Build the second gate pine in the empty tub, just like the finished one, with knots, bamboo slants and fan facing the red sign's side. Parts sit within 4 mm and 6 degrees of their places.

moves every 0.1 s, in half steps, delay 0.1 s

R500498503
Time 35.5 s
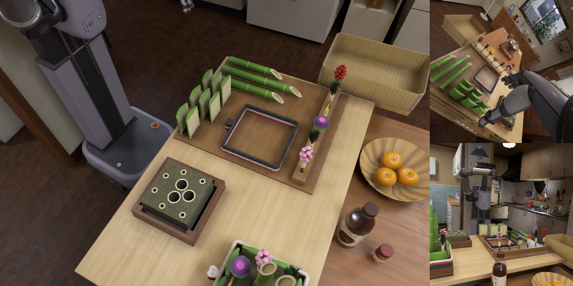C556 R470619444500600500584500445081t513490603i518589604m503590605r489590602e384579420

B503497503
B511489512
B522478525
B533468536
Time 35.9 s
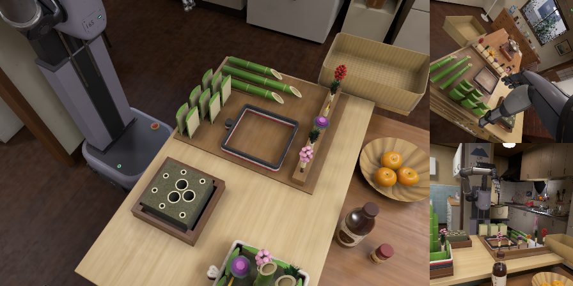C556 R472618444500600500585500447081t513490603i518589604m503590605r489590602e385579418

R505504486 B540461543
B544457547
B543458547
B539463543
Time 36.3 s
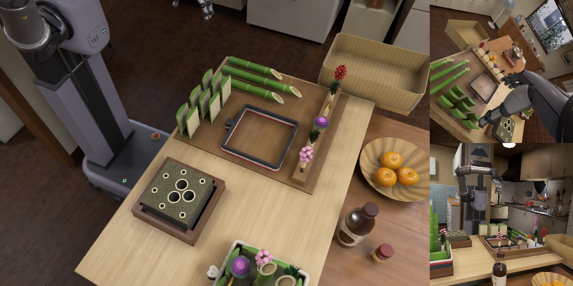C556 R484619433500600500591500458081t513490603i518589604m503590605r489590602e400579399

B531470534
B521479524
B510490511
hold
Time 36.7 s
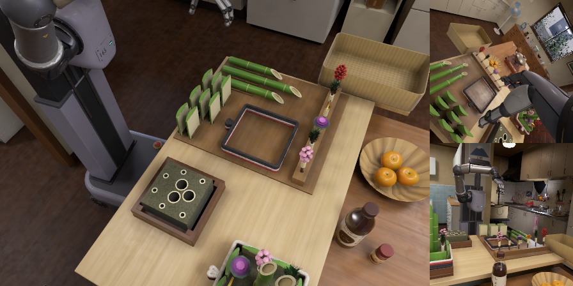C556 R494619427500600501594501466081t513490603i518589604m503590605r489590602e414579385

hold
hold
hold
hold
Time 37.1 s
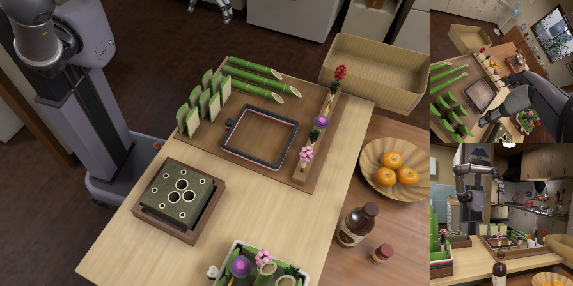C556 R493619428500600500594500466081t513490603i518589604m503590605r489590602e415579384

hold
hold
hold
Rr500499500
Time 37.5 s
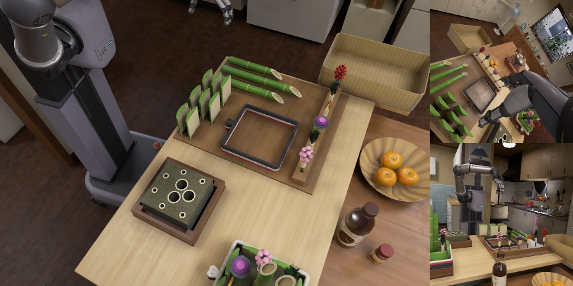C556 R493619428500600500594500466081t513490603i518589604m503590605r489590602e415579384

Ri501500500m501500500r500485501
Ri502500500r501459492
Rm502500500r502447467
Rr502462457
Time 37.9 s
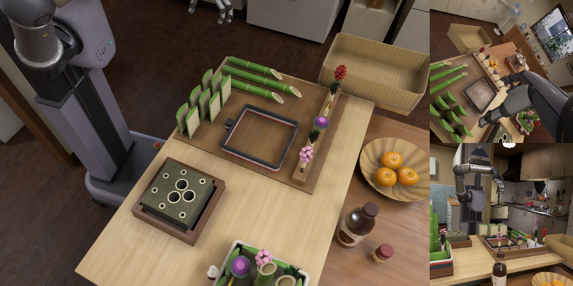C556 R493619428500600500594500466081t513490603i519589604m504590605r490561600e415579384

Rr502483465
hold
Rr500499494
R499504502t500503501i500495501m500497500r500501496
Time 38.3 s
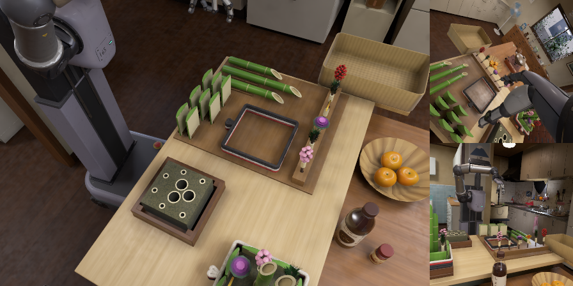C556 R493619428500600500594500466081t513489603i520589604m505590605r492533559e415579384

R498536496500502500500t500511501i500486501m500488500
R498576489500506500500t500511501i500486501m500488500
R497616483500508500500t500512500i500489500m500488500
R497640480500508500500t500510500i500489500m500488500
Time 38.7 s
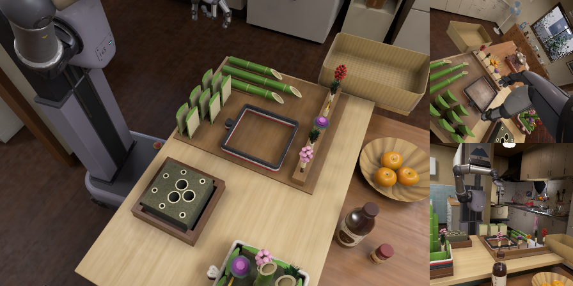C556 R493625427500600500594500465065t513500605i520575606m505579605r492534556e415579383

R495652479500510500500t500512500i500489500m500488500
R495656479500510500500t500514500i500489500m500488500
R493658478500510500500t500512500i500488500m500488500
R493658478500510500500t500510500i500494500m500489500
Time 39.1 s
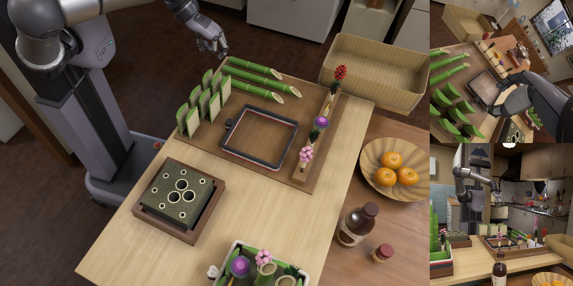C556 R493648423500600500592500460037t513514605i520563606m505564605r492534556e418583381

R494654481500510500500t500505500i500494500m500495500
R495646482500508500500t500503500m500496500
R496624488500506500500t500500499i500498500m500499500
R496600492500504500500t500508498i500495498m500495498r500500499
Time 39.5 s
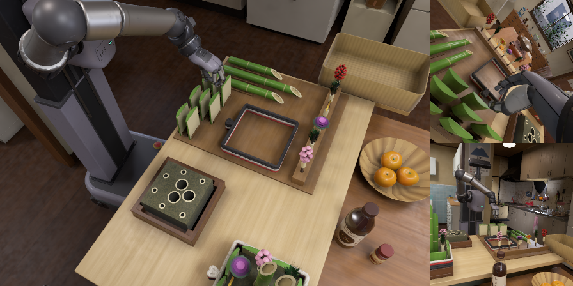C556 R492671420500600500590500455023t513521605i520555606m505556605r492534556e426588381

R497564498t500502500i500500499m500499500
R497534500t500505499i500497499m500497499
Rt501511497i499495499m500494498r500500498
Rt502518494i499491498m499491497r500500497
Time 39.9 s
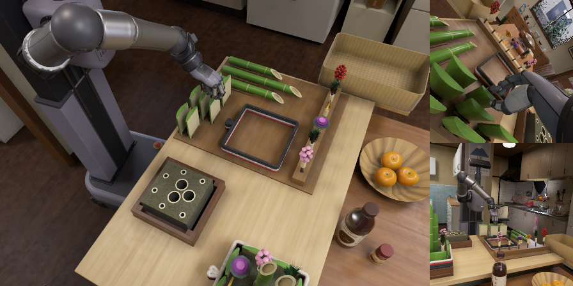C556 R492682419500600500589500454015t513525604i520553604m505553605r492534555e432593382

Rt500496501i500503501m500503501r500500501
Rt499490503
hold
hold
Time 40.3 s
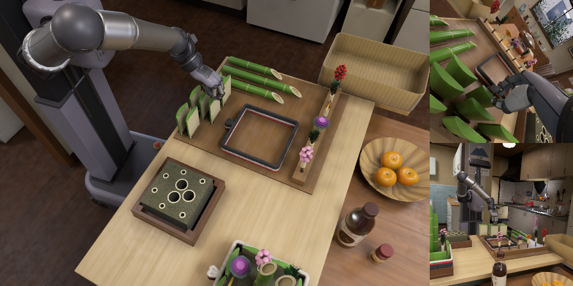C556 R492682419500600500589500454014t513527604i519553605m505554605r492534555e432593382

hold
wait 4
R500508503
R500518503
R500528503
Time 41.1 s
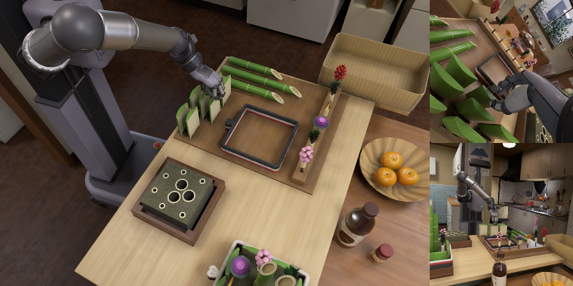C556 R492682419500600500589500454019t513523604i519554605m505555605r492534556e432593382

R502530501
R502522501
hold
R499506502
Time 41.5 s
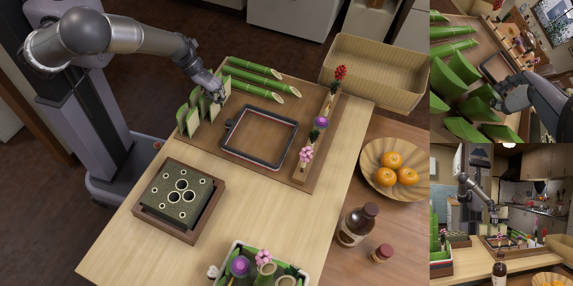C556 R492687419500600500589500454019t513523604i519554605m505555605r492534556e434595383

Rt500504500i500496500m500496500
R499500502t500505500m500495500
Ri500495500
Rt500504500i500496500m500496500
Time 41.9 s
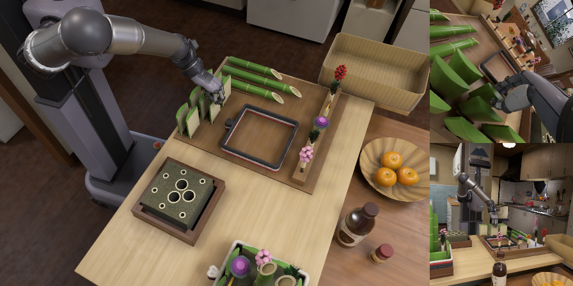C556 R492687419500600500589500454012t513527604i519551605m505551605r492534556e435596383

Rt500503499i500498499m500499499
Rt501509497i500497498m500496498r500500498
Rt501514495i499494498m500494497
Rt501514495i499494498r500500497
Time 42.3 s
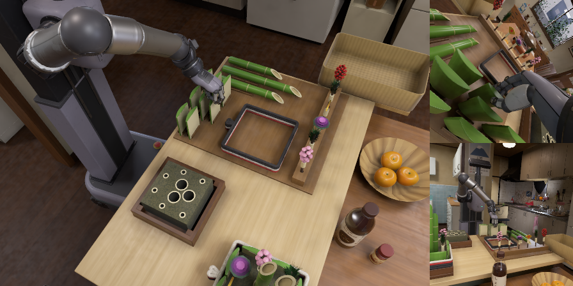C556 R492687419500600500589500454008t513529604i520550605m505550605r492534555e435596383

R499492502i499493498m499493497
R499464502r500500498
R499428502r500500498
R499388502r500500498
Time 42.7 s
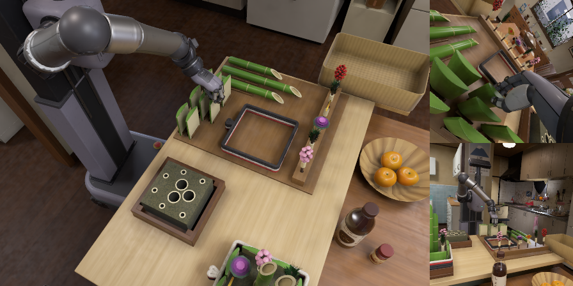C556 R492685419500600500589500454007t513529604i520549605m505549605r492534552e434595383

R499364502500502500500
R495364497500512500500r500500498
R492378490500524500500
R486406478500538500500
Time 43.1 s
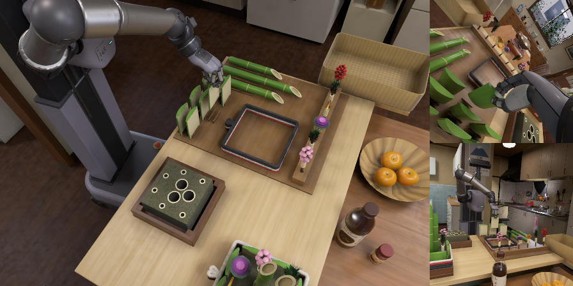C556 R492666419500600500587500451007t513529604i520549605m505549605r492534550e425587382

R481432465500546500500r500501498
R476456451500552500500
R471474440500554500500
R469486437499556502500
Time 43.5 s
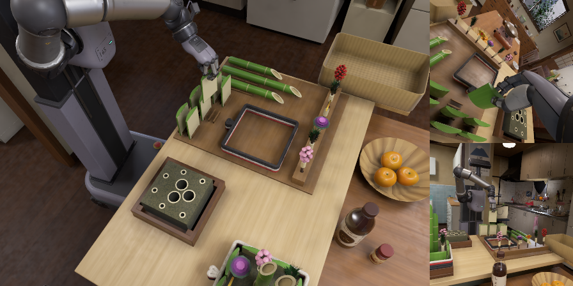C556 R489655413500600500574500432007t513529604i520549605m505549605r492535548e419582382

R468494434499556502500r499501499
R468498434499556502500
R468498434500556500500
R468498434500556500500
